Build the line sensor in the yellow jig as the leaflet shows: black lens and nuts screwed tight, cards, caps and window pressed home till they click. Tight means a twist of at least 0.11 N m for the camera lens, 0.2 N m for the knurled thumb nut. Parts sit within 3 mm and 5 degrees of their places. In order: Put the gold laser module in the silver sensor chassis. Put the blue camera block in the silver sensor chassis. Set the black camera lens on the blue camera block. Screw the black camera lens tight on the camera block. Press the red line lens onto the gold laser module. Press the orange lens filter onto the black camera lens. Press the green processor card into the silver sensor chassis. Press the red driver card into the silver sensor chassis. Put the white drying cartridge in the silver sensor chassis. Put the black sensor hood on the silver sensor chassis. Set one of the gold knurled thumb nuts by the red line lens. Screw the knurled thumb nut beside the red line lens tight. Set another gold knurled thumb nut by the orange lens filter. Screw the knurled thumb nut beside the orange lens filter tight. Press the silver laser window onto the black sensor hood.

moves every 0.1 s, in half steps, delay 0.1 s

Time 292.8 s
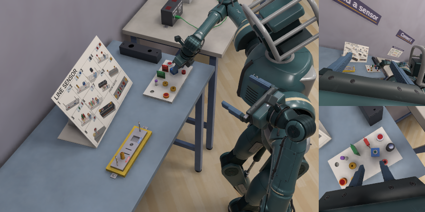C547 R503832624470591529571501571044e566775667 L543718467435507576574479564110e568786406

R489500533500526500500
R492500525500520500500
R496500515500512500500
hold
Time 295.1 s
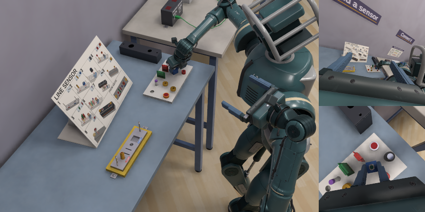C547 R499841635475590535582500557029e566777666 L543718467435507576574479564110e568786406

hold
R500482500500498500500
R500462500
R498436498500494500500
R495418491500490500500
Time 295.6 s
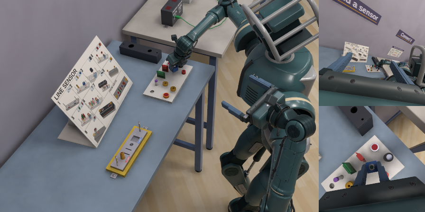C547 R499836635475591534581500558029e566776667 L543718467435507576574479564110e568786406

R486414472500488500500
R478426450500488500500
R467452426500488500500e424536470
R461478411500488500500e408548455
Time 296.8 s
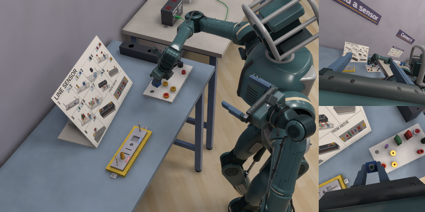C547 R477817585467590527563500577029e525778641 L543718467435507576574479565110e568786406

R461498403500490502500e450488421
R461498403500488502500
R460496405500488500500
R462498405498488500500
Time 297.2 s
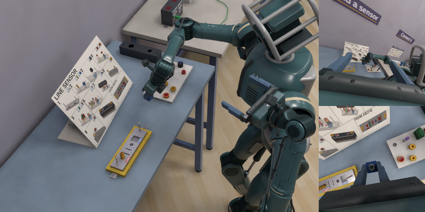C547 R469816564465590525557499582029e513774623 L543718467435507576574479564110e568786406

R461498403498488502500
R460498405500488502500
R462504405500488502500
R464512409500488502500
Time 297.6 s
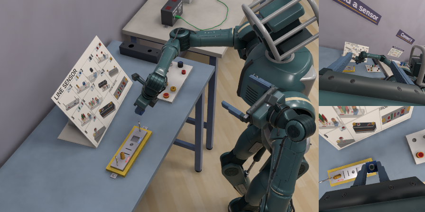C547 R459817540463591521549500587029e506773599 L543718467435507576574479565110e568786406

R469530428500490502500
R478548450
R488564472
R496568487500498500500
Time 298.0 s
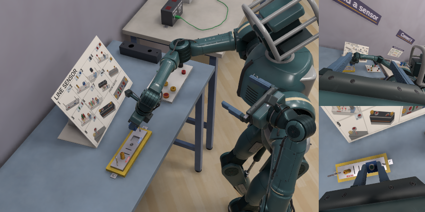C547 R454824529462590520545500589029e506775587 L543718467435507576574479565110e568786406

R499560496
R500544500
R502524502
R502508502
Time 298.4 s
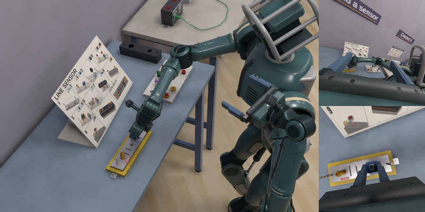C547 R454836528462590519544499590029e508781584 L543718467435507576574479564110e568786406

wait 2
R500500500
R500506500498500500500
R500510498
R500510498
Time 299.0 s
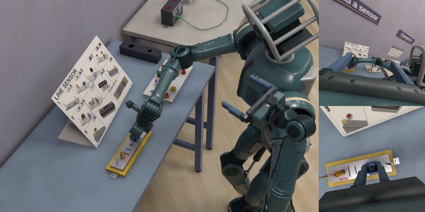C547 R454837528462591519544500590029e508782585 L543718467435507576574479564110e568786406

R500510500
R500510500
R500510500
R500510500
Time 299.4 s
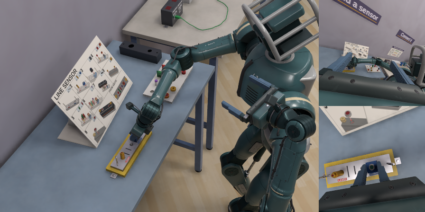C547 R454839528462591519544500590029e508783585 L543718467436507576574479564110e568786406

R500510500
R500508500
R500508500
R500510500
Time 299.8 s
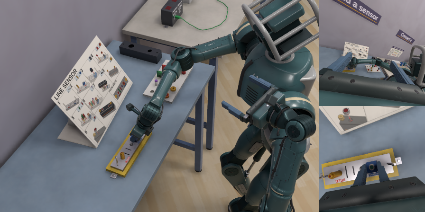C547 R454841528462591519544500590029e508784584 L543718467435507576574479564110e568786406

R500508498
hold
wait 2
R500502500
R500500500500498500510
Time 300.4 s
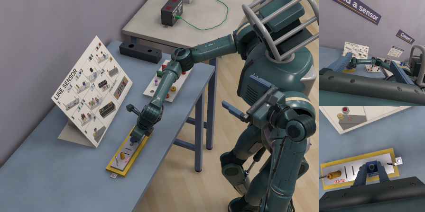C547 R454842528462590519545500589029e508784584 L543718467435507576574480564110e568786406

R500500500500498500509
hold
hold
R500496500
R500484500
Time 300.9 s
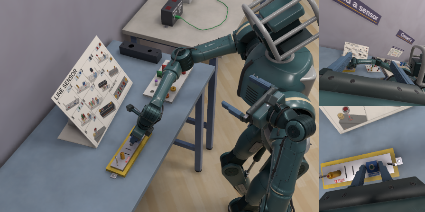C547 R454842528462590518544500590038e508784585 L543718467436507576574479564110e568786406

R500466500500498500500
R500444498501488496500
R500430500503478494500
R503424507505470493500
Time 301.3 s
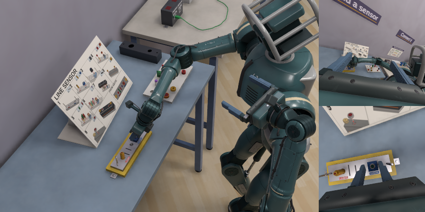C547 R454832528462591516538499592038e507779587 L543718467435507576574479564110e568786406

R507426517506466491504
R515444533504466490500
R522464550504466490500
R532486570506466491500
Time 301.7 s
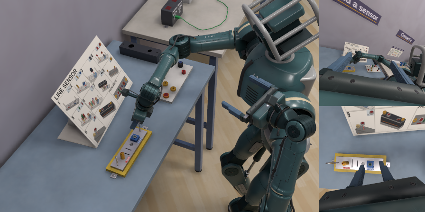C547 R456819531464593511517495598042e506773594 L543718467436507576574479564110e568786406

R536500583506466491500
R539510589506466491500
R540514591506466489500
R542514592506466489500
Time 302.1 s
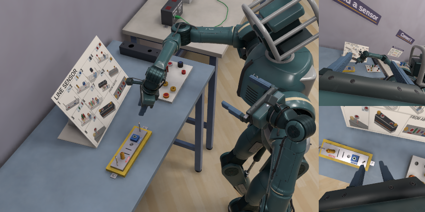C547 R463818548467594505490491599042e510772615 L543718467436507576574479564110e568786406

R542512592504466490500
R542512594504464490500
R540514593506464489500
R540514591506466489500
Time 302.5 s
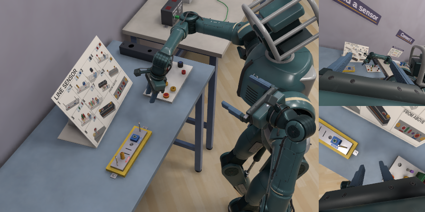C547 R473820568472596500464490593042e520773636 L543718467436507576574479564110e568786406

R542512592504466490500
R542510592504466490500
R540512593506466491500
R540512593506466491500
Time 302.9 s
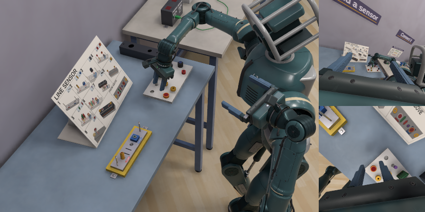C547 R482823588479598497440490579042e535773652 L543718467436507576574479564110e568786406

R542510594506464491500
R542510592506464491500
R542512594506464491500
R540512593506466491500
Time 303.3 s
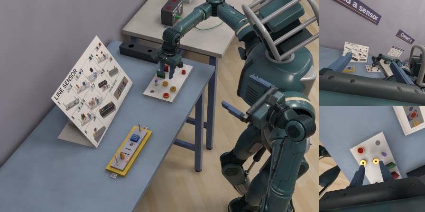C547 R491825608486599496421491560042e553771663 L543718467436507576574479564110e568786406

R542512596506466489500
R542512594506464489500
R542510594504464490500
R539510587503466492500
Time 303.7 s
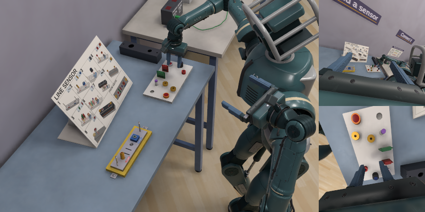C547 R501828631495600497406496534042e572767668 L543718467436507576574479564110e568786406

R533514576505470493500
R521522548505482495500
R511528522503492496500
R503518507
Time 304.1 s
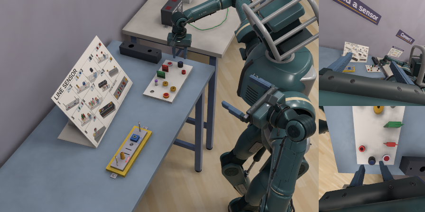C547 R507831644499600499402500518042e578766669 L543718467436507576574479564110e568786406

R500506502500500500500
hold
hold
R500514500
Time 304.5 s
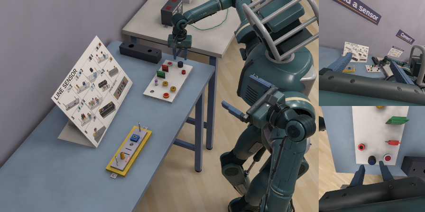C547 R507834645500600499401500516042e578766669 L543718467435507576574479564110e568786406

R500530500
R500538500
R498538500
R500532500
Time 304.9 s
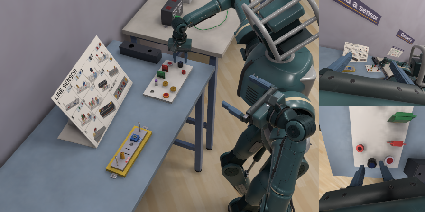C547 R507840645500600499401500517042e577766669 L543718467435507576574479564110e568786406

R500524500
R500512500
hold
hold
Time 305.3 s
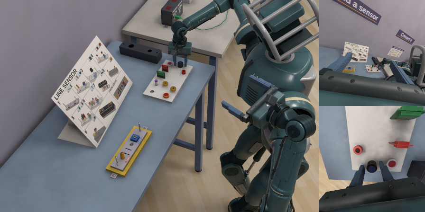C547 R507844645500600499401500517042e575767669 L543718467435507576574479564110e568786406

R500500500500500500460
R500500500500500500460
R500500500500500500463
hold
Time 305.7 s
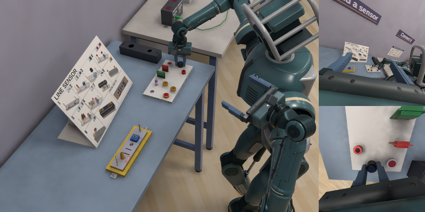C547 R507844645500600499401500517027e575767669 L543718467435507576574479564110e568786406

hold
hold
R500484498500496500500
R499466496500490500500
R492452487500480500500
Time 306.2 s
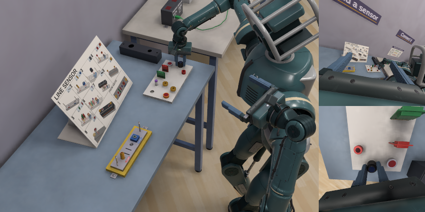C547 R507843645500600499401500515027e576767669 L543718467435507576574479564110e568786406

R486448472500470500500
R476452450500466500500
R469462428500464500500
R463474415500464500500
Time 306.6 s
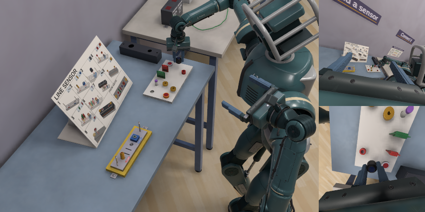C547 R503832637500600499400500492027e570768668 L543718467435507576574479564110e568786406

R460482409500464500500e418510479
R458486406500464500500e415508472
R458486406500464500500e414506466
R458488406498464500500
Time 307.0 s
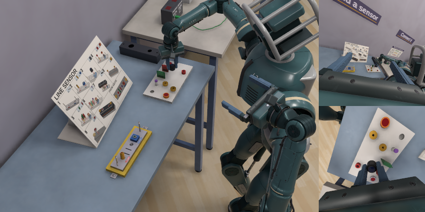C547 R496828620500600500405500468027e556770664 L543718467435507576574479565110e568786406

R458486406498464500500
R458488404500464500500
R458486404500464502500
R458486406500464502500
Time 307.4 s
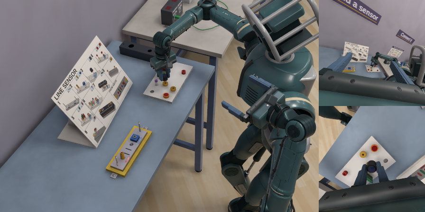C547 R485825597500600500419500441027e534772651 L543718467435507576574479564110e568786406

R460486409500462500500
R460486407500462500500
R458486404500464502500
R458486406500464502500
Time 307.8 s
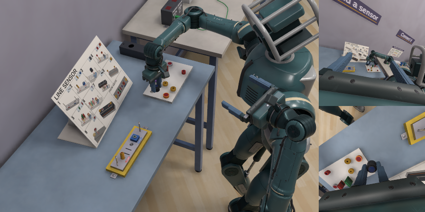C547 R476821576501600500439500421027e519771634 L543718467435507576574479565110e568786406

R458486406500464500500
R458486406500464500500
R458486406498464502500
R460486409498464502500
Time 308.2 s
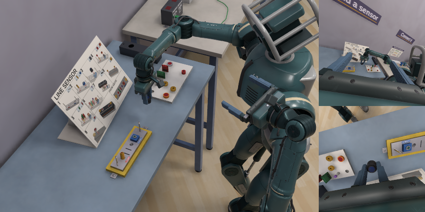C547 R467818556501600500463500407027e509770614 L543718467435507576574479565110e568786406

R460488409500464502500
R461494413500464502500
R464502421500464502500
R471522439500472502500
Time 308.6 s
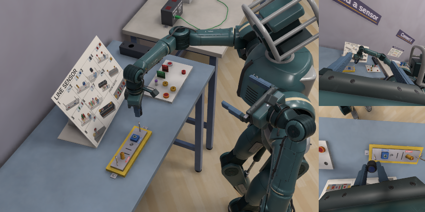C547 R459817536501600499490499401027e506768592 L543718467435507576574479565110e568786406

R479540456500484502500
R486558475500492502500
R494566489
R498560498500500500500
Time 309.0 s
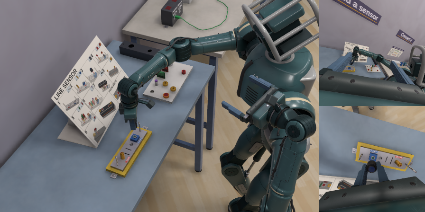C547 R455826528500600499501499400027e507773582 L543718467435507576574479564110e568786406

R498544500
R500524500
hold
hold
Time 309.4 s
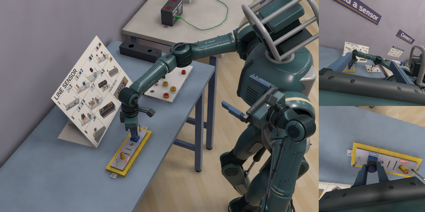C547 R454834527500600499501499400027e507776581 L543718467435507576574479564110e568786406

hold
R500500500
R500502500
R500506498
R500510498
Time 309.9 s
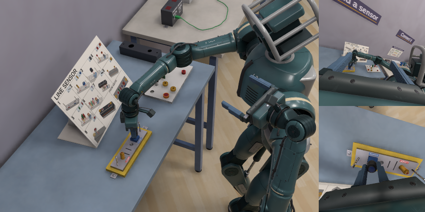C547 R454835527500600499501499400027e507776581 L543718467435507576574479564110e568786406

R500510498
R500508500
R500506500
R500508500
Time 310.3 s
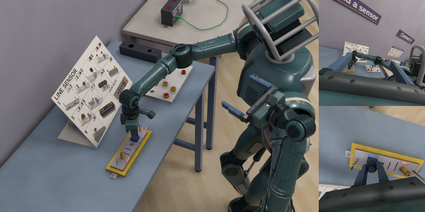C547 R455837527500600499501499400027e507777581 L543718467436507576574479564110e568786406

R500508500
hold
hold
R500504500500520500500
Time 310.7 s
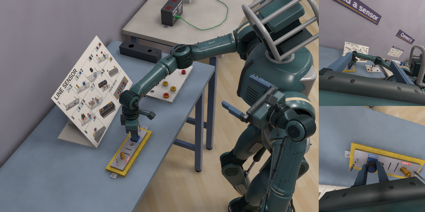C547 R454838527500600499501499400027e507777580 L543718467435507576574479564110e568786406

R500504500500558500500
R500504500500584502500
R500504500500592502500
R500504500500594500500
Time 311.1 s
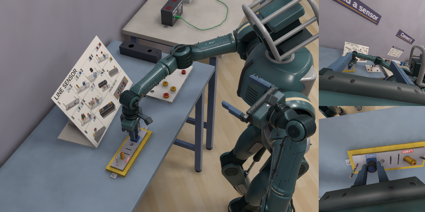C547 R455838527500600500450500413027e507777581 L543718467435507576574479564110e568786406

R500504498500596500500
R500504498500594502500
R500504498500594502500
R498504498498594502500
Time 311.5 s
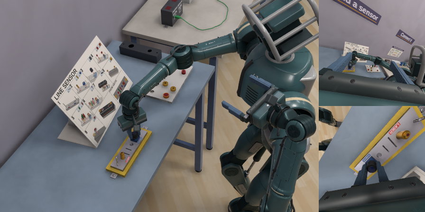C547 R455838527500600500409500458027e507778580 L543718467436507576574479564110e568786406

R498504498498594502500
R498504498500594502500
R498504500500594502500
R498504500500594502500
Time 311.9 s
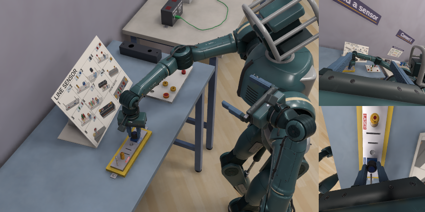C547 R455838527501600500403501526027e508778580 L543718467435507576574479564110e568786406

R498502500500594502500
R498502500500594502500
R498504500500594502500
R496504499500596502500
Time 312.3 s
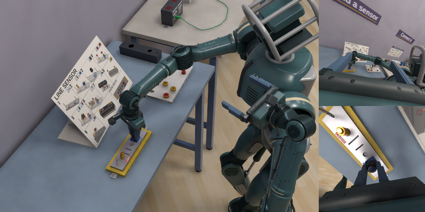C547 R455838527501600499450501587027e508779580 L543718467435507576574479564110e568786406

R496502499500594502500
R498502500500594502500
R498504500500594502500
R498504500502594502500
